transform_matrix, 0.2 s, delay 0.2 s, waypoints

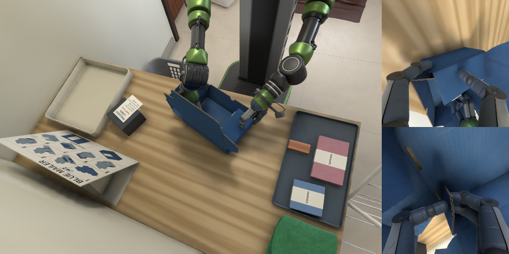R 536 -98 30, 38 11 -92, 47 83 30, 0, tips 0 -3 122, 12 10 131, -12 10 130. L 513 132 81, 45 -27 -85, 76 -38 53, 66, tips 0 33 143, 12 -34 147, -12 -66 146. Base. Camera 856 230 884, -28 -33 -90, -43 88 -19
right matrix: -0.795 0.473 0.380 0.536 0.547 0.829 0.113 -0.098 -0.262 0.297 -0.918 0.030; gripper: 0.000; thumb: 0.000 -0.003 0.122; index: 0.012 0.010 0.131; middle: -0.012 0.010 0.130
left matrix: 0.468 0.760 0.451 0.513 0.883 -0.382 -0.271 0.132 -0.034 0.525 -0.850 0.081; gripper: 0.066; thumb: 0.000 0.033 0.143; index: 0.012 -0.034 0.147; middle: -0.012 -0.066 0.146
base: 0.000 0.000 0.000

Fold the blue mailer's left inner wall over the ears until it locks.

right matrix: -0.802 0.472 0.367 0.536 0.543 0.832 0.116 -0.098 -0.250 0.292 -0.923 0.017; thumb: 0.000 0.010 0.116; index: 0.012 -0.009 0.120; middle: -0.012 -0.008 0.119
left matrix: 0.469 0.763 0.445 0.515 0.883 -0.384 -0.272 0.126 -0.036 0.520 -0.853 0.080; gripper: 0.084; thumb: 0.000 0.063 0.145; index: 0.012 -0.021 0.144; middle: -0.012 -0.056 0.148
